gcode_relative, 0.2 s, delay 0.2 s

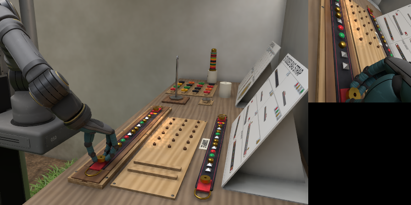R 452 -201 815, 0 0 -100, 67 74 0, 15, tips 13 24 105, 20 51 105, 5 52 105. Base. Camera 778 -741 1140, -32 91 -28, 94 33 1

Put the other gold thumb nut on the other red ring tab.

G91 G1 X-0.4 Y0.0 Z-0.5 A0.1 B0.1 C-18.7 S0.0
